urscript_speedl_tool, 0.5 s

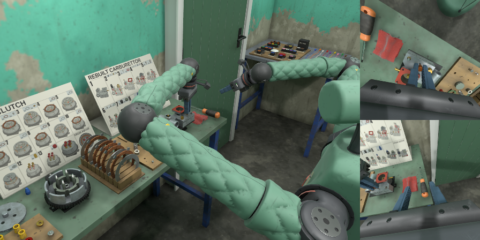R 235 610 1308, -62 62 49, 62 0 78, 48. L 48 672 1201, 0 100 0, -39 0 -92, 10. Base. Camera 1626, 1 52 86, 100 -2 0

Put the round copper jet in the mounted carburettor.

speedl(in_tool([0.000, 0.000, 0.000, 0.00, 0.00, 0.00]), a=5) # right
rq_move(144) # right
speedl(in_tool([0.000, 0.000, 0.024, 0.00, 0.00, 0.00]), a=5) # left
rq_move(255) # left
set_base([0.000, 0.000, 0.000])
